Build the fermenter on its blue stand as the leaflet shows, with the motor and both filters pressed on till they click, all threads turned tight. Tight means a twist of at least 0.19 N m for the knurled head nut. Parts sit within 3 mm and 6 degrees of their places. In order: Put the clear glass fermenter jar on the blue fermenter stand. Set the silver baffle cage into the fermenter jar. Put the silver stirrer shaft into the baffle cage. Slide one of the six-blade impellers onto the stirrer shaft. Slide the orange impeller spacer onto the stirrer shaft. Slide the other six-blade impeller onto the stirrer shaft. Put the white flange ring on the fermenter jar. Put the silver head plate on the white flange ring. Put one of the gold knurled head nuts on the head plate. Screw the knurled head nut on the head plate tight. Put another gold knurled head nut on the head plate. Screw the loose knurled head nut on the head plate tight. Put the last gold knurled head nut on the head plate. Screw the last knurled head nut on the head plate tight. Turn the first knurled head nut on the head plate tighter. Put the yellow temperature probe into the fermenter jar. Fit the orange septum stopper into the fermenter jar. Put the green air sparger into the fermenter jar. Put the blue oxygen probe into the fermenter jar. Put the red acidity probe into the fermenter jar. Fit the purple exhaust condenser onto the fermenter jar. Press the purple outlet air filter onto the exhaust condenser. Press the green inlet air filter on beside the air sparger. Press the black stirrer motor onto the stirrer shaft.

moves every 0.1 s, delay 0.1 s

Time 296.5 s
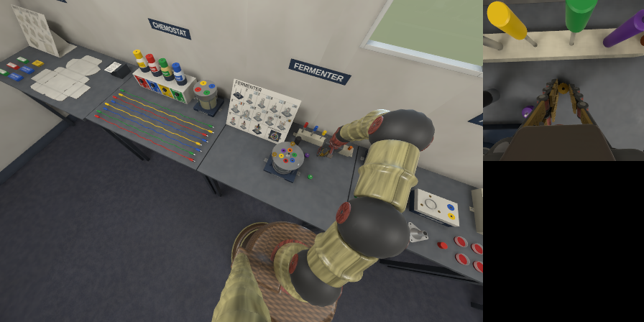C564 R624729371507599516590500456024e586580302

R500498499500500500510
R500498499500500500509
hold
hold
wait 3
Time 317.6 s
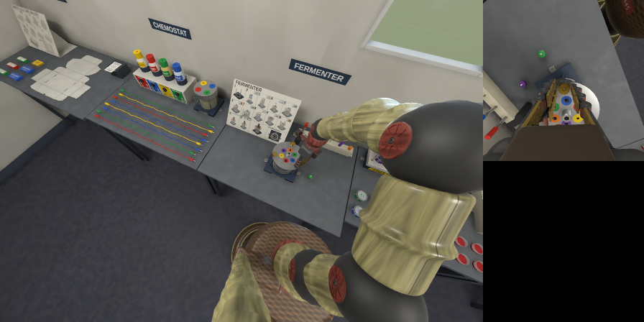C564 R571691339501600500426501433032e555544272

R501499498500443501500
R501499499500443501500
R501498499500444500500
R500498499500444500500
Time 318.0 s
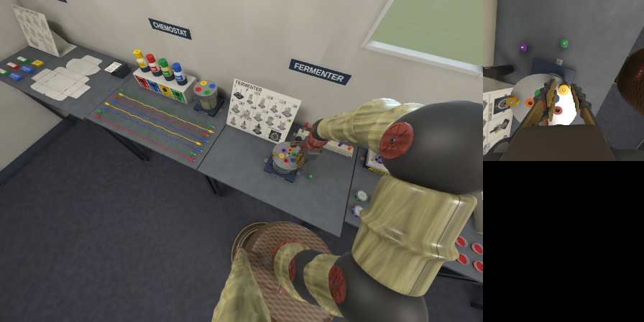C564 R572692339501600500500500400032e555544271

R500498498500443500500
R501499498500443500500
R501499499500443500500
R500498499499444500500
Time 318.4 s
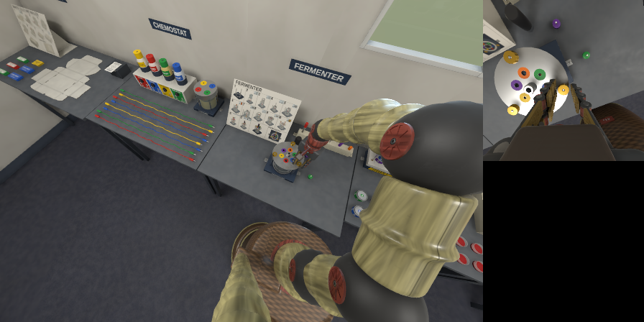C564 R572692339501600501574500433032e555543271

R500498499499444500500
R500499499500443501500
R501499499500443501500
R501498498500443500500
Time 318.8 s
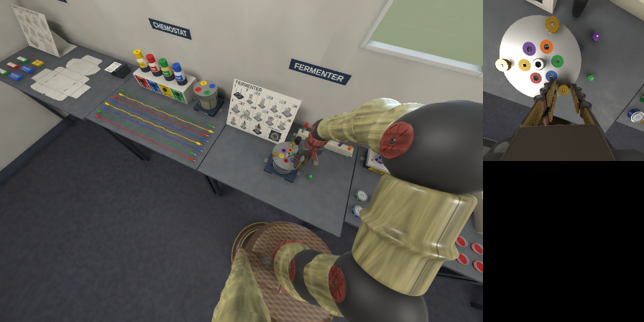C564 R571692339500600500599500510032e556543271

R501498499500443500500
R500498499500444500500
R500499499500444500500
R500499498500443500500
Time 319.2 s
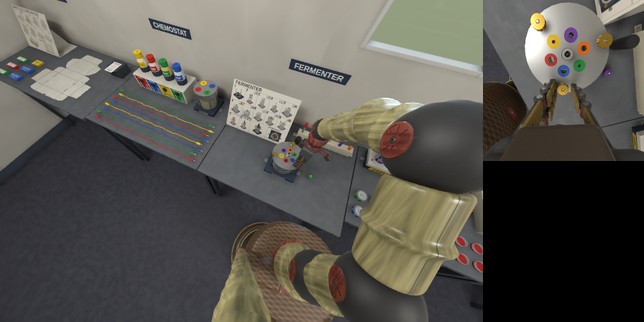C564 R572692339500600500560500580032e556544272

R500498498500443500500
R501498499500443501500
R501498499500443501500
R501499499500444500500
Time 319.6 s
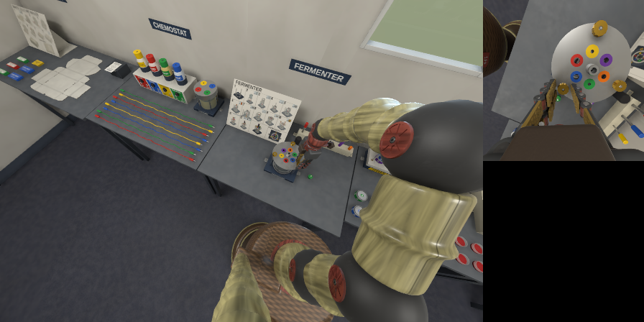C564 R572692339500600500480500598032e556544272

R500498499500444500488
R500498498500443500500
R500498498500456500500
R500499498500478500500
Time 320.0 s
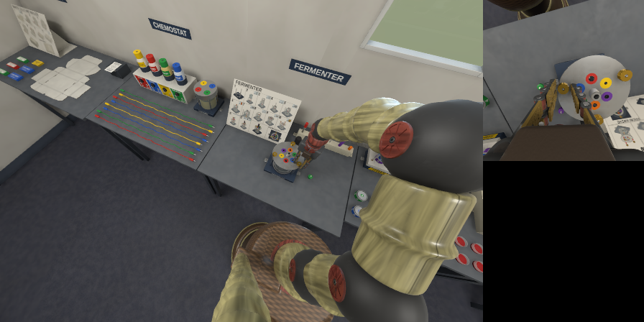C564 R572691339501600500415501552031e555544272

hold
R501499499
hold
R501499499500500500495
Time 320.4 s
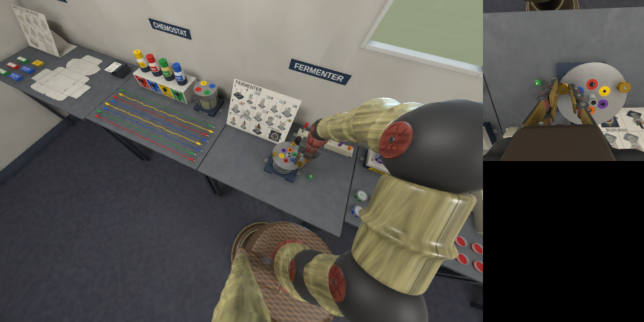C564 R571691339501600500410501543024e555544272

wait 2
R501499499500522500500
R501499499501544500500
R501499499501552500500
R501499499500553500500
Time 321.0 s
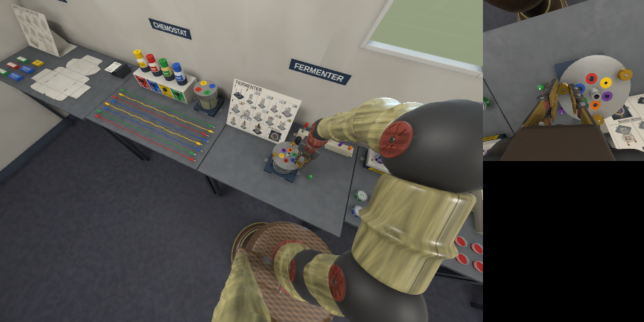C564 R572692339500600500427501568024e556544272

R501499499500553500500
R501499499500553500500
R501499499500553499500
R500499499500553499500
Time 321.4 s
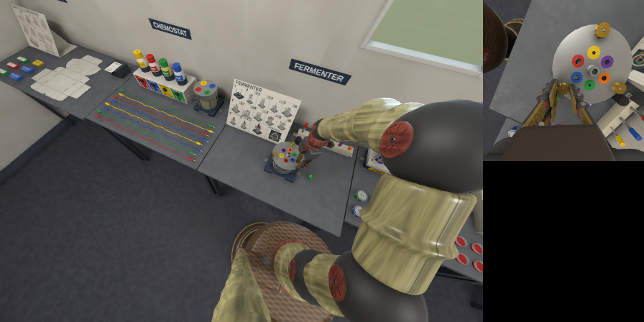C564 R572692339500600500496500600024e556544272

R500499499501553500500
R500499499501553500500
R500499499501553500500
R500499499500553500500
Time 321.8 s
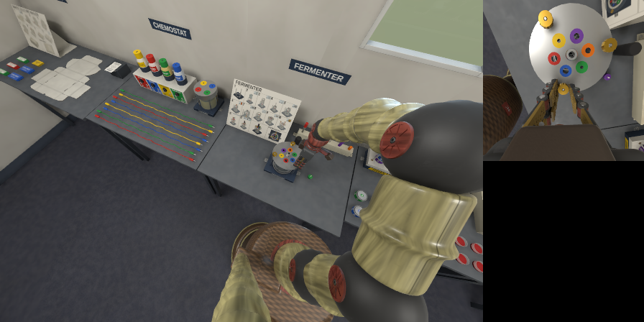C564 R571692339500600500567500574024e555544272

R500499499500553500500
R500499500501553499500
R500499500501553499500
R501499500501553500500
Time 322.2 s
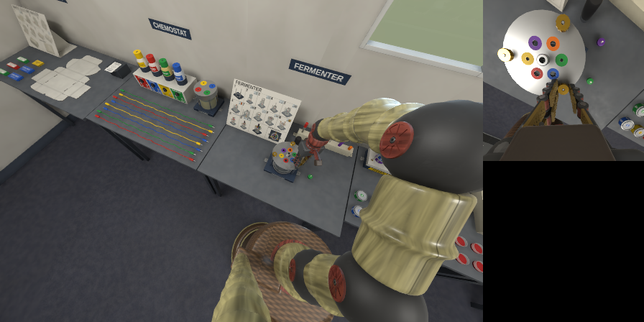C564 R571692339500600500600500495024e555544272

R501499500501553500500
R501499500501553500500
R501499500501553500500
R501499500501553500500
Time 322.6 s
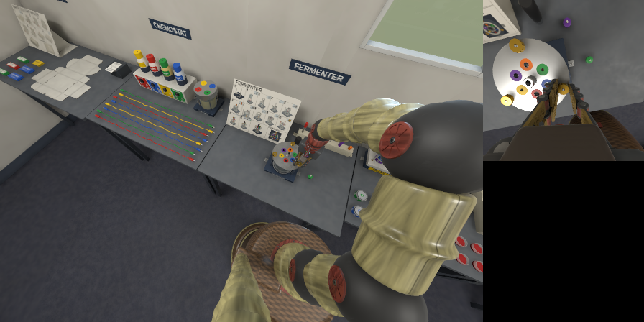C564 R572692339500600500574500433024e556544272

R501499500501553499500
R501499500501553499500
R501499500501553500500
R501499500501553500500
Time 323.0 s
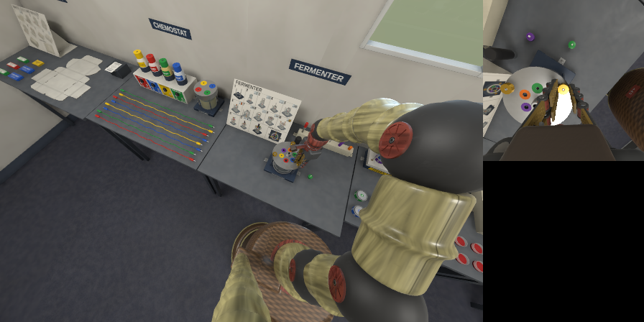C564 R572692339501600500506500400024e556544272

R501499500501553499500
R501499500501553499500
R501499500501553500500
R501499499501553500510
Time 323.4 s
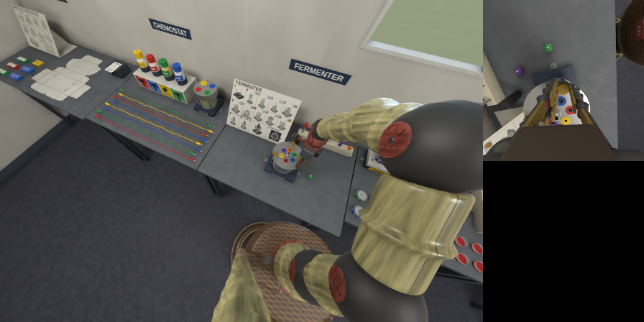C564 R571692339501600499434500425024e555544272

R501499499501553499508
R501499499500546499500
R501499499500508500500
R501499499501467500500
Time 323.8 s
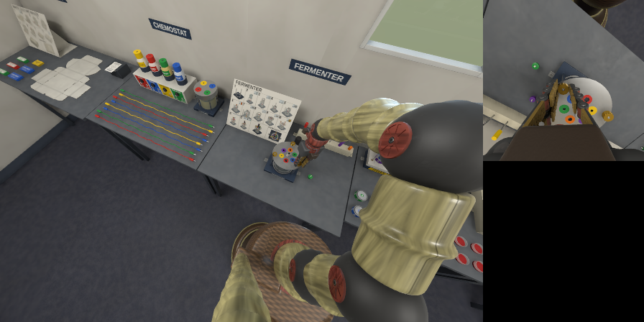C564 R571692339500600499400500492024e556544272

R501498499501447500500
R500498498500443500500
R500498498500443500500
R500499498500443500500
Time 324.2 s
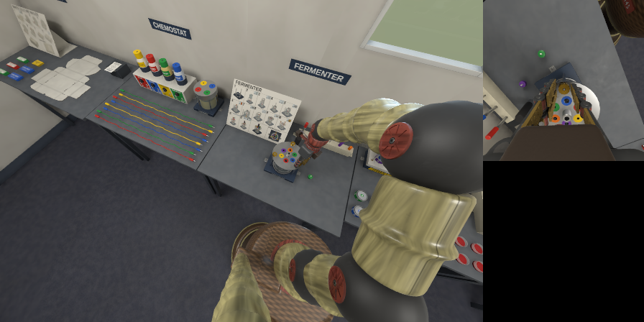C564 R571692339501600500433500426032e555544272

R501498499500444500500
R501498499500444500500
R501498499500443500500
R501499498500443500500
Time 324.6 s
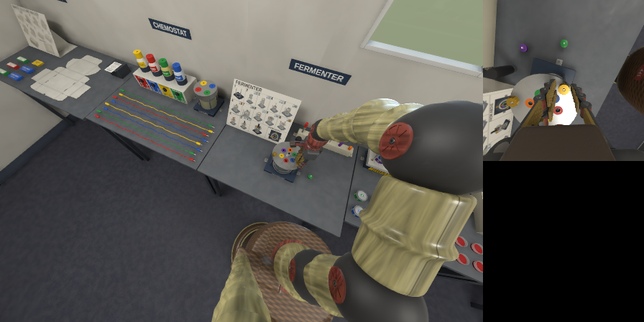C564 R572692339501600500499500400032e555544271

R501499499499443500500
R500499499499443500500
R500498499500443501500
R500498498500444501500
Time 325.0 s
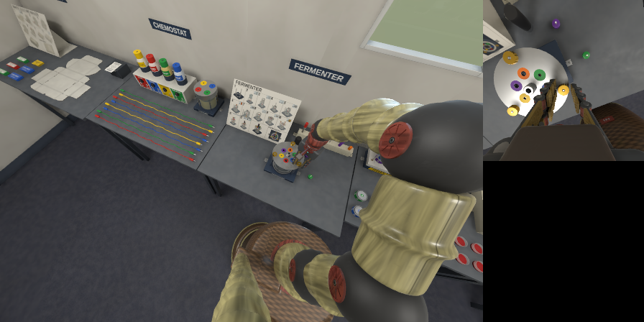C564 R572692339501600500574500433032e555544272

R501498498500444500500
R501499499500443500500
R500499499500443500500
R500498499500443500500
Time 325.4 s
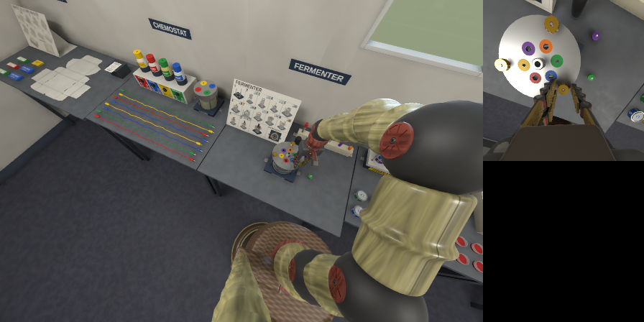C564 R572692339500600500600500510032e556544272

R500498499500443500500
R501498499500444500500
R501499499500444500500
R501499498500443500500
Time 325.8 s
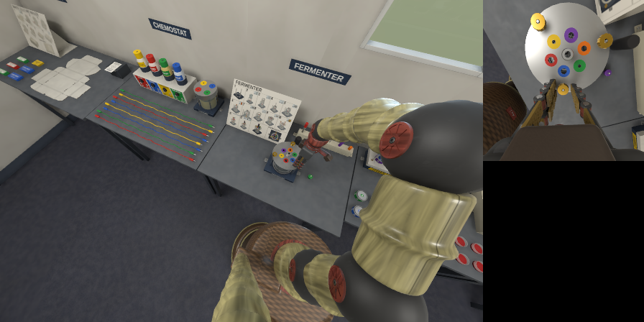C564 R572692339500600500560500580032e555544272

R500499498500443500500
R500498499500444501500
R500498499500444501500
R501498499500443500488
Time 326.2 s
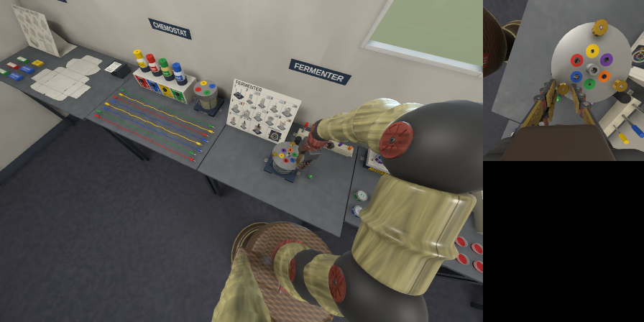C564 R571692339500600500481500598032e556544272

R501499498500443500500
R500498498500447500500
R500498499500466500500
hold
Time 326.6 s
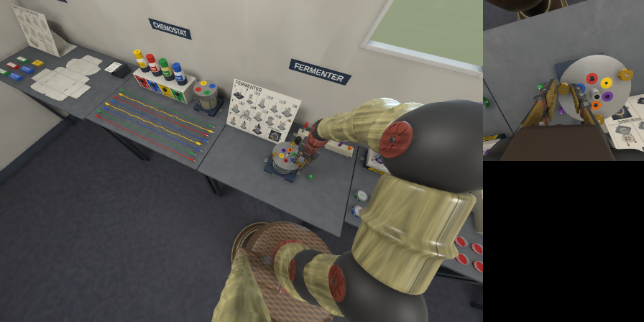C564 R572692338500600500415500553032e555544272

hold
hold
hold
R501499498500500500495
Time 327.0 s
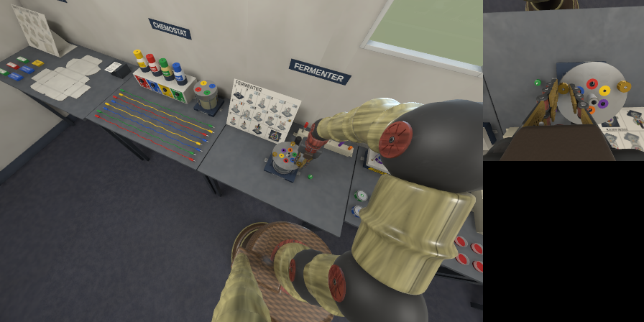C564 R571692339500600500410501543024e555544272

hold
hold
R501499498500522500500
R501499498500543500500
R500499498500552500500
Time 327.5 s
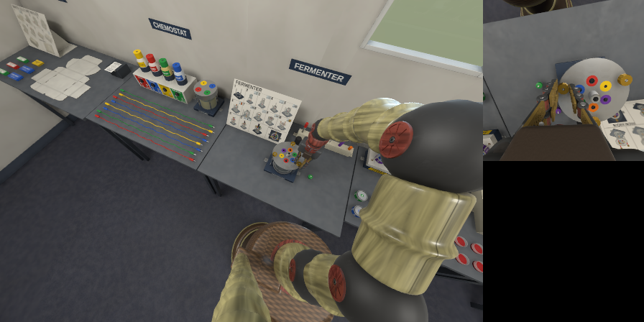C564 R572692339500600500427500568024e556544272

R500499499500553500500
R500499499500553500500
R500499499500553500500
R500499499500553499500
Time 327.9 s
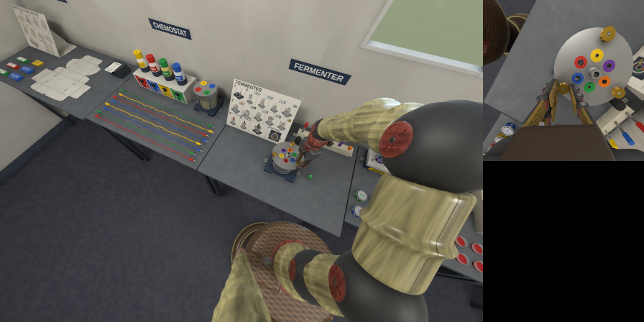C564 R571692339500600500486500599024e555544272

R500499499500553499500
R500499499501553500500
R500499499501553500500
R500499500501553500500
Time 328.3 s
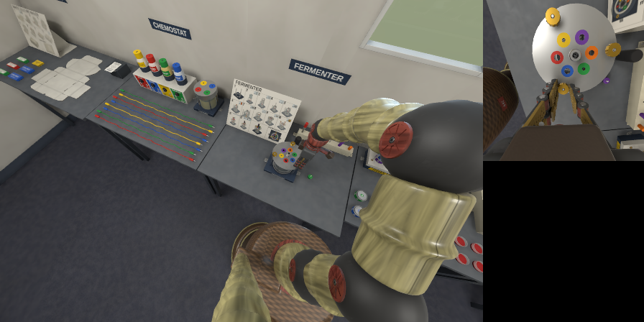C564 R571692339500600500568500574024e555544272

R500499500501553500500
R500499500501553500500
R500499500501553500500
R500499500501553500500
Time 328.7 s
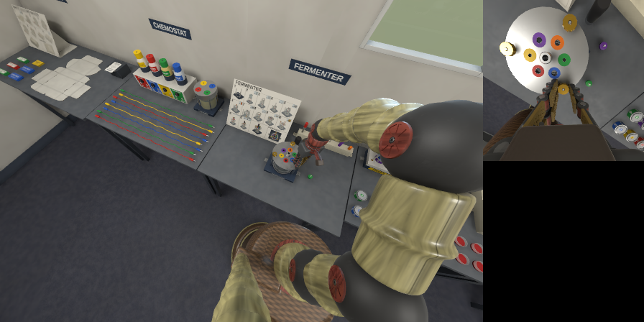C564 R571692339500600500600500505024e555544272

R501499500501553500500
R501499500501553500500
R501499500501553499500
R501499500501553499500
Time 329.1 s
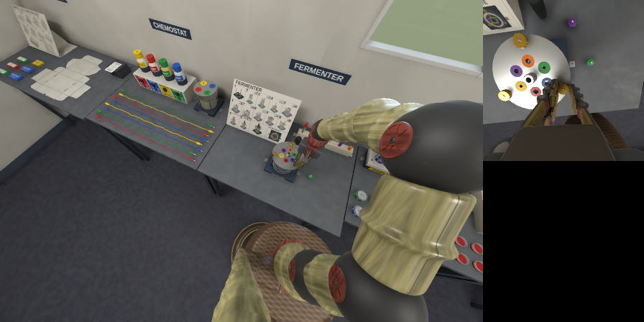C564 R572692339500600500580500441024e556544272

R501499500501553500500
R501499500501553500500
R501499500501553500500
R501499500501553499500
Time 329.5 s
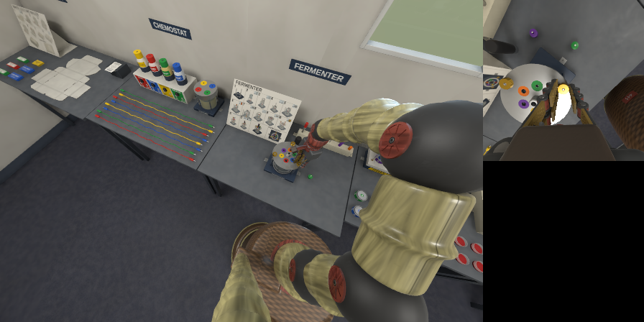C564 R571692339500600500506500400024e556544272

R501499500501553499500
R501499500501553500500
R502499499501553500500
R502499499501553499500
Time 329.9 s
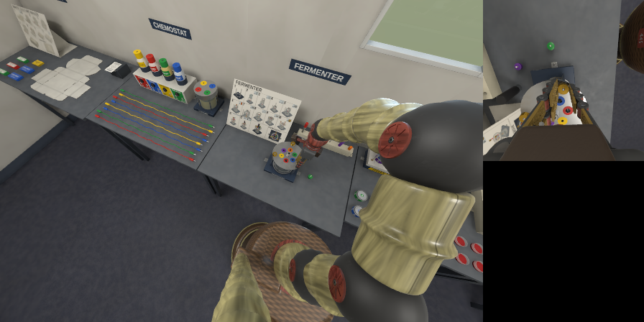C564 R571692339500600500441500419024e556544272

R501499499500553499510
R501499499500553499508
R501499499501546499500
R501499499501509499500
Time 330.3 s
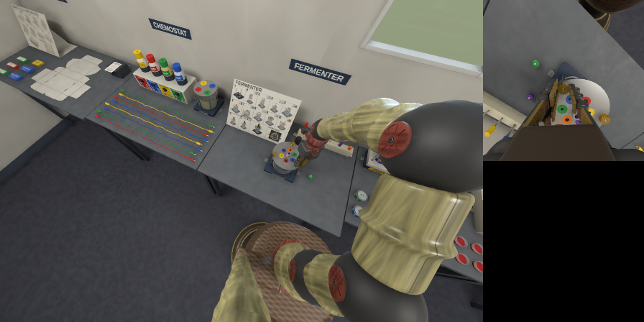C564 R571692339500600499401500483024e556544272

R501499499500470500500
R501498499500450500500
R501498499500446500500
R500498498500446500500
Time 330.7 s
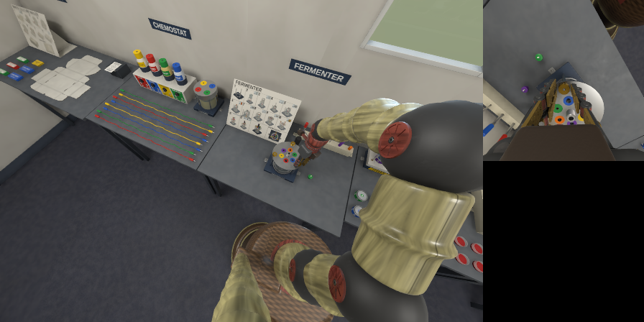C564 R572692339500600500417500445032e555544272

R500498498500446500500
R501498499500446500500
R501499499500447500500
R501499499500447500500
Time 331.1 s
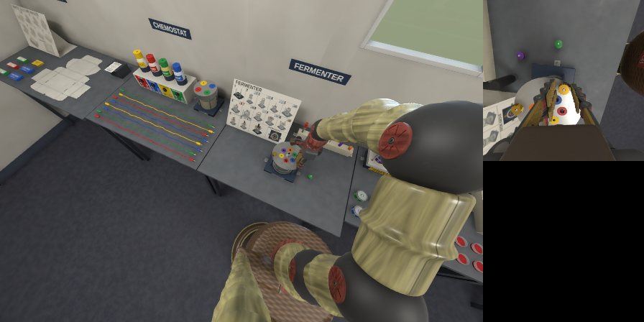C564 R572692339501600500481500402032e555544272

R500498498500446501500
R500498498500446501500
R501499499500447500500
R501499499500447500500
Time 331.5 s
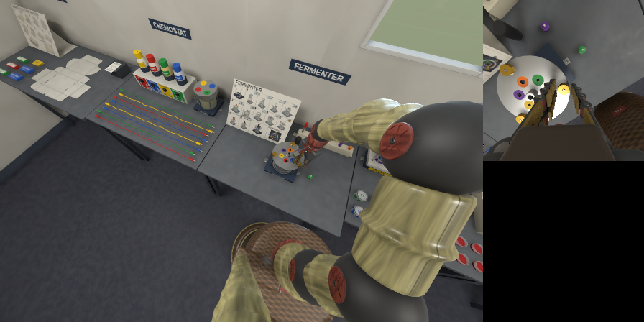C564 R571692339500600501557500418032e555544271

R500498499500446500500
R500498499500446500500
R500498498500446500500
R501499498500446500500
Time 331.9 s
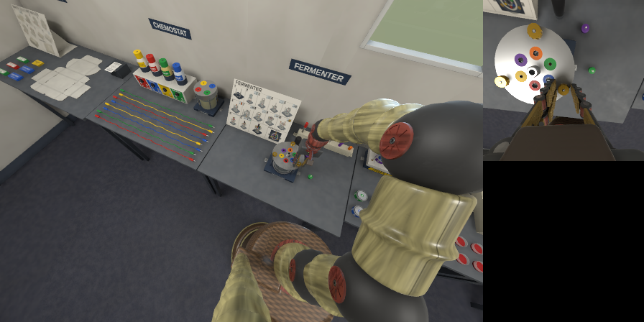C564 R571692339500600501598500482032e555544271

R501499499500447500500
R500499499500447500500
R500498499500446500468
R500498499500446500500
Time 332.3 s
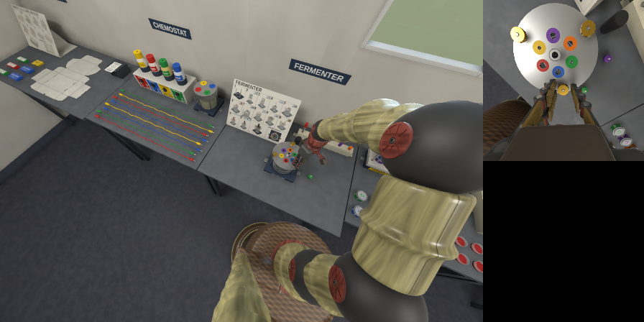C564 R571692339500600500582500557032e556544272

R501498499500450500500
R501499498500468500500
hold
hold
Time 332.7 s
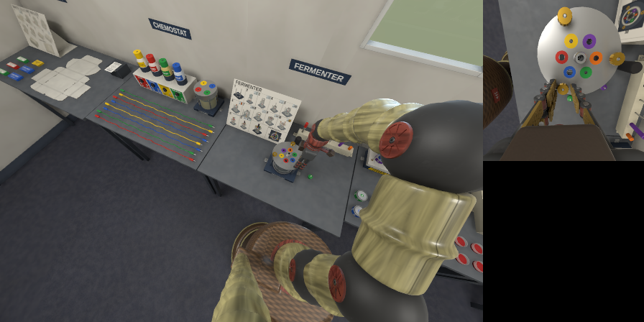C564 R572692338500600500537500593029e556544272

R500498499500500500500
hold
hold
R500498499500520500500
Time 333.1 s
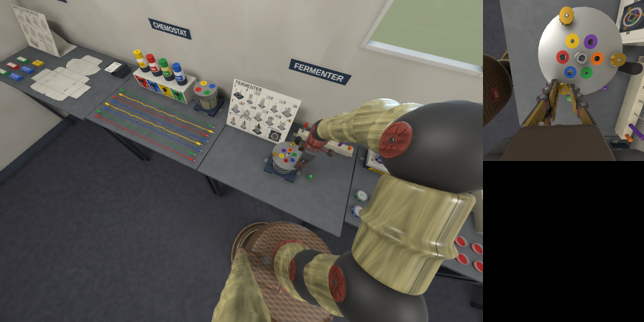C564 R571692338500600500537500593024e555544272

R500498499500541500500
R500498499501549500500
R500498499501549500500
R500498499500549500500
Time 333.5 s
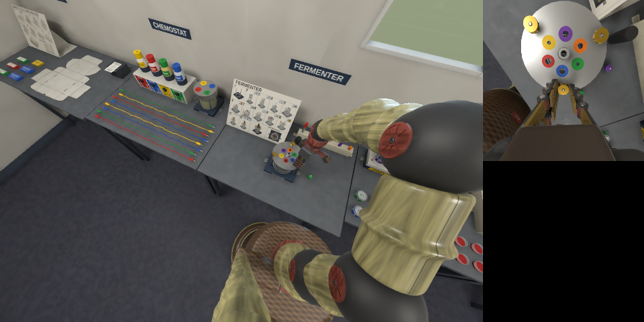C564 R571692338500600500580500560023e555544272

R500498500500549500500
R501498500501549500500
R501498500501549500500
R501498500501550500500
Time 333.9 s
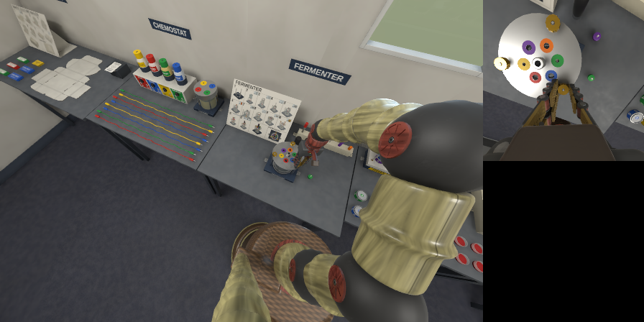C564 R571692339500600500600500492023e555544272

R501498500501548500500
R501498500501536500500
R501498500501524500500
R501498500501518500500
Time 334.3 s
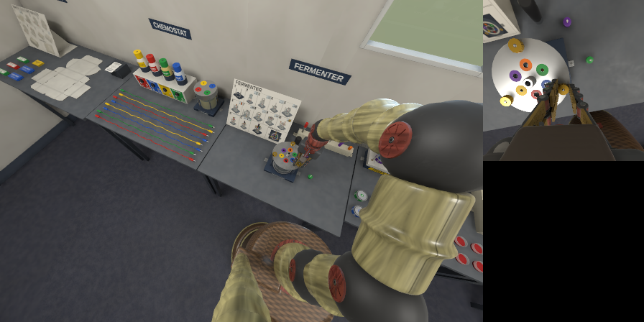C564 R572692339500600500578500438023e556544272

R501498500501517500500
R501498500501517500500
R501498500500517500500
R501498500500514500500
